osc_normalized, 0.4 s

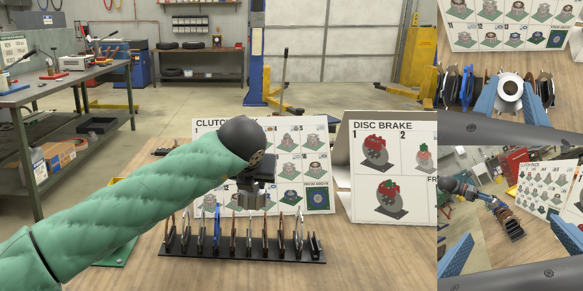R 702 -169 1122, 39 89 -22, 90 -42 -14, 110. L 769 303 1006, 68 -18 -71, -26 -97 0, 33. Base. Camera 61 390 1359, 94 -2 -35, -2 -100 -1

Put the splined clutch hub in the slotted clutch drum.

[0.001, 0.003, 0.000, 0.000, 0.000, 0.000, -1.00, 0.089, 0.568, -0.027, 0.009, -0.006, 0.137, 1.00, 0.000, 0.000, 0.000]
